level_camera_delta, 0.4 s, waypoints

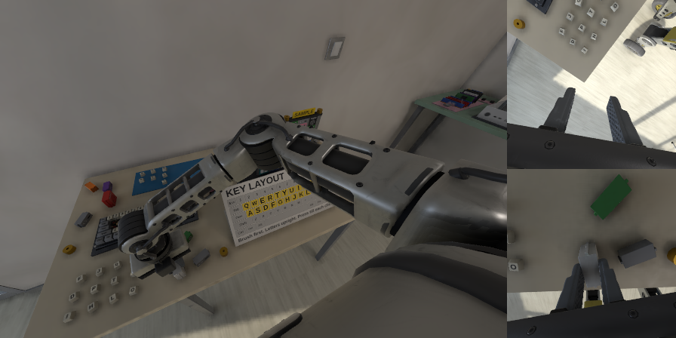R -213 511 140, -1 100 0, 84 1 54, 21. L -454 299 -6, 0 100 0, 71 0 -70, 44. Base. Head -25 45. Camera 558, 0 71 71, 100 0 0

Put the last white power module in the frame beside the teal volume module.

R504451518500517500490 B500500500 E500500
